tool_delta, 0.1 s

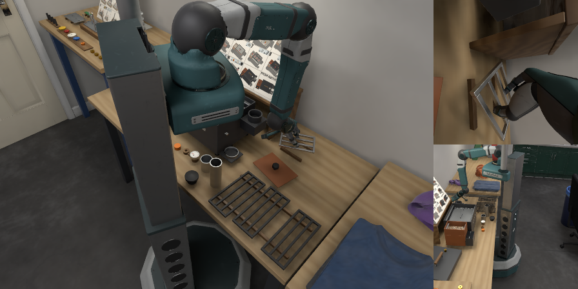R 356 850 884, 53 83 -15, 27 0 96, 20, tips 17 23 124, 17 71 126, 7 45 63. Base. Camera 1658, 1 70 71, 100 -1 0

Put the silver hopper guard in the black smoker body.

R486500477500500500485t503528491i502472491m500499500 B500500500
